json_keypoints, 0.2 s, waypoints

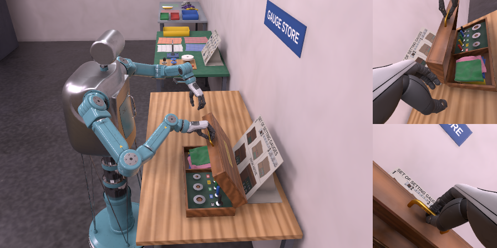R 568 -149 284, 57 7 -82, 81 9 57, 0, tips 16 39 124, 23 49 125, 5 47 122. L 486 185 272, 0 0 -100, -78 63 0, 35, tips 15 -22 124, 24 -72 125, 6 -73 125. Base. Camera 524 -1389 1143, -5 84 -53, 100 6 0
{"right": {"points": [500.1, -157.0, 382.3, 560.3, -149.8, 278.2, 576.6, -147.9, 289.7], "thumb": [16.4, 39.3, 123.6], "index": [23.2, 48.6, 124.9], "middle": [5.1, 46.7, 121.9]}, "left": {"points": [486.5, 185.3, 391.6, 464.7, 202.8, 271.6, 507.8, 168.0, 271.6], "thumb": [14.9, -21.8, 124.2], "index": [23.6, -71.9, 125.4], "middle": [6.5, -72.5, 125.1]}, "base": [0.0, 0.0, 0.000]}

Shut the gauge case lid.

{"right": {"points": [472.7, -158.3, 364.0, 530.0, -151.8, 258.3, 547.1, -149.8, 269.6], "thumb": [17.7, 63.0, 112.5], "index": [19.2, 35.3, 118.9], "middle": [5.5, 42.1, 119.6]}, "left": {"points": [485.5, 185.6, 392.0, 464.3, 203.1, 271.9, 507.6, 168.1, 272.1], "thumb": [15.0, -21.6, 124.2], "index": [23.6, -72.0, 125.4], "middle": [6.5, -72.2, 125.0]}, "base": [0.1, -0.7, 0.000]}
